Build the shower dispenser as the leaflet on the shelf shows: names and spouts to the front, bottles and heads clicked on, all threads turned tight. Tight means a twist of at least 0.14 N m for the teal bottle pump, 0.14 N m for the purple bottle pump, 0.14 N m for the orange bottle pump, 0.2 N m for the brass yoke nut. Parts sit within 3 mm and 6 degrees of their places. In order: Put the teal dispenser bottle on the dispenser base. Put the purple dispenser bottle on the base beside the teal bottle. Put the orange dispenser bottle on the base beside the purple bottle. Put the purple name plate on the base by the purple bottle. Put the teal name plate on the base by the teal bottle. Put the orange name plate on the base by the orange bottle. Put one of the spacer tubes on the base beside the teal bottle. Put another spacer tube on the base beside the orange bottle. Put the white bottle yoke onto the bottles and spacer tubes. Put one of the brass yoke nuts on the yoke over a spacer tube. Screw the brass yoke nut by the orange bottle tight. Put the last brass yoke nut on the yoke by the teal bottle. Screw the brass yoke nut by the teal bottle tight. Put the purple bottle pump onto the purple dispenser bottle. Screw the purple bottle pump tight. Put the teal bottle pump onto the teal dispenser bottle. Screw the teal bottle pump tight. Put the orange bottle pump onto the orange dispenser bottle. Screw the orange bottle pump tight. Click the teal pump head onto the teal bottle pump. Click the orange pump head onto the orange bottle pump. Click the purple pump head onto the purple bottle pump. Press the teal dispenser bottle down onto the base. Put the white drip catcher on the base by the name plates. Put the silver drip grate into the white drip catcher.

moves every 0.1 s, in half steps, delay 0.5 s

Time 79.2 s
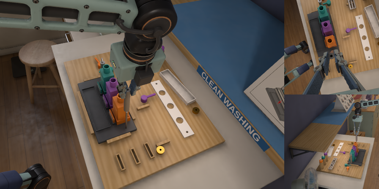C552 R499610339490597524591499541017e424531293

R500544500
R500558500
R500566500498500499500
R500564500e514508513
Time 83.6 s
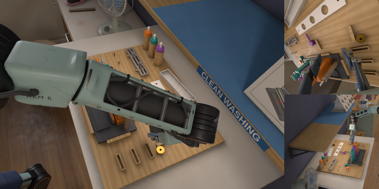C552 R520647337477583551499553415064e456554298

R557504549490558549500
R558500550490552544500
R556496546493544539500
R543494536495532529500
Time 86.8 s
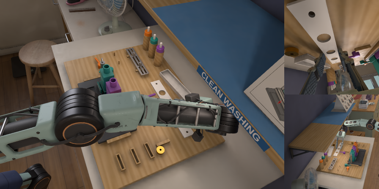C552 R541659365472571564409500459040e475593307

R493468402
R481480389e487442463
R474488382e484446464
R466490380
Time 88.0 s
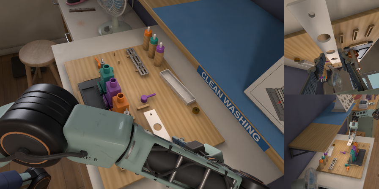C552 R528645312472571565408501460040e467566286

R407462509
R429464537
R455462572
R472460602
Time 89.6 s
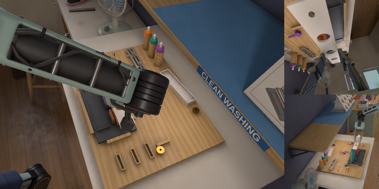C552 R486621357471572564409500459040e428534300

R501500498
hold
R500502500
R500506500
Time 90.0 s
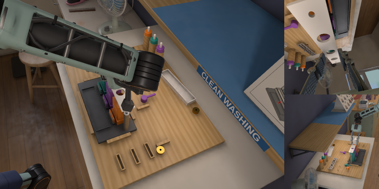C552 R486623366471571564409500459040e430535303

R500510500502500501500
R500512500
R501512498
R500512500
R500512500
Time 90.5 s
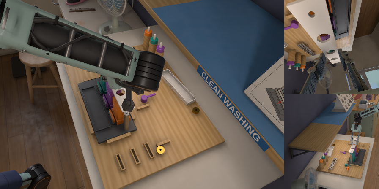C552 R486624366471571564409500459040e430535303

R500510500
R500510500
R500510500
R500510500
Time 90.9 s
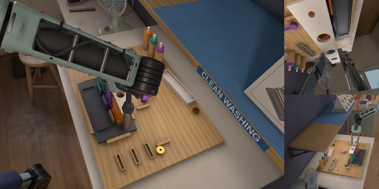C552 R486627366471571564409500459040e431536303

R501512498
R501512498
R500510500
R500510500
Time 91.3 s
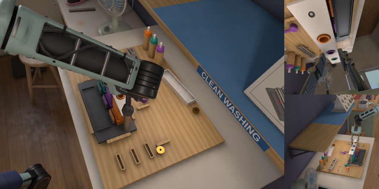C552 R486629366471571564409500459040e432536303

R500512500
R500510500
R500506500
R500500500
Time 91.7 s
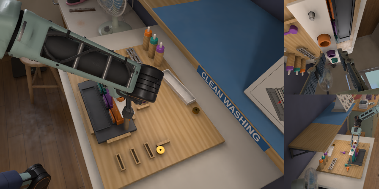C552 R486631366471571564409500459040e433537304

hold
hold
hold
hold
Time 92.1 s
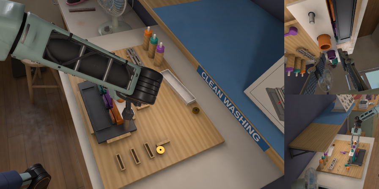C552 R486632366471571564409500459040e434537304

hold
R500500500500500500515
hold
hold
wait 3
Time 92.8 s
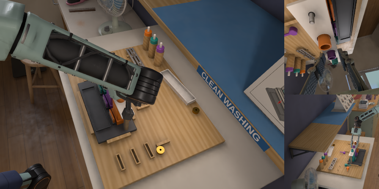C552 R486632366471571564409500459040e434537304

R502496496
R506486487
R514470471
R523452451499498497500
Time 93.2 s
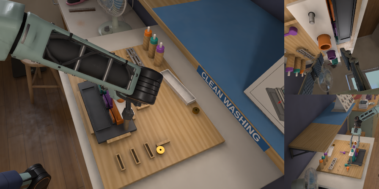C552 R486632366471571564409500459056e434537304

R538446434497496492500
R552456418494492484500
R563482413491486476500
R573514415487478467500
R577542421482472458500
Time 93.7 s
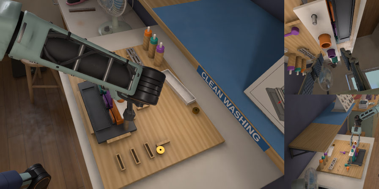C552 R488628362471571564409500459056e432536301

R576562428477470454500
R572574432475468455500
R568582439472466456500
R562582448473466459500
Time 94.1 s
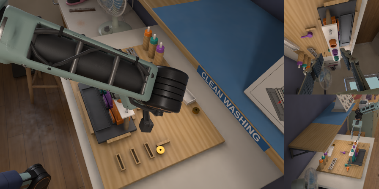C552 R500621344477578558413511451056e435537298

R554574457473470463500
R540560466478476472500
R525540479484484482500
R514524489491492491500
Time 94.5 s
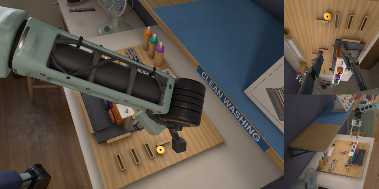C552 R517634328493591540434526430056e440540299

R506510496495496496500
hold
hold
hold
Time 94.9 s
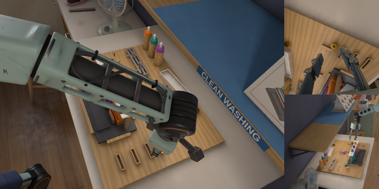C552 R527649319508597524457525413056e443542301

R500512504500502500485
R501524507
R502530510
R504528506
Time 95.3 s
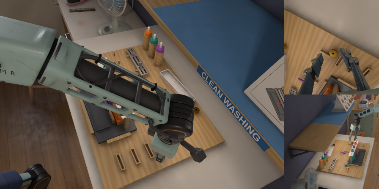C552 R528651318510597522460524411056e443543301

R501516503
R500506500
hold
R500500500
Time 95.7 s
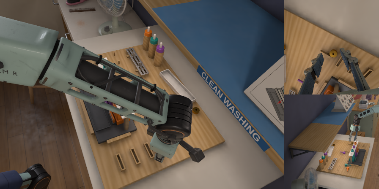C552 R528654319510597521459524412044e445544302

hold
R504500502500506500500
R506500505500514500500
R505500504502520501500
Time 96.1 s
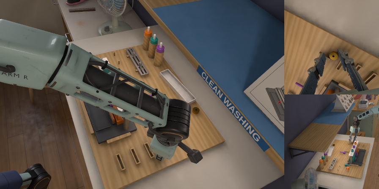C552 R529657320510597521459524412041e446545303

R504498502503520504500
R503496499504514511500
R503494499505510518500
R504496497507510523500
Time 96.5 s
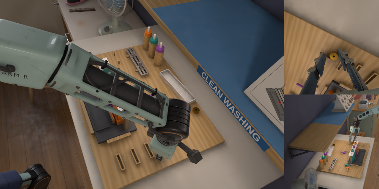C552 R530657320512597521453524415041e445545303

R504496495512512526500
R503498495517514526500
R500498496521516525500
R500500496523518526500
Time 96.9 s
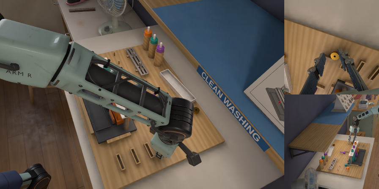C552 R530656320507597522444522420041e448547304

R502502496520516527500
R503504499515514529500
R504506502510514531500
R501508503504518529500
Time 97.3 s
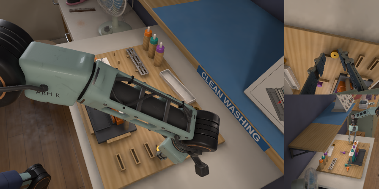C552 R530655319489593536430518431041e457555299

R499510502500522524500
R497510505500526513500
R496510505500528504500
R496508505499518502500
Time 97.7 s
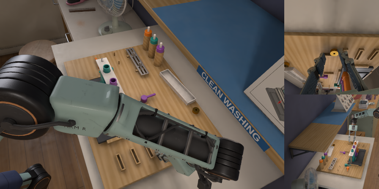C552 R531656319476586546421510440041e466565294

R499502502
hold
hold
hold
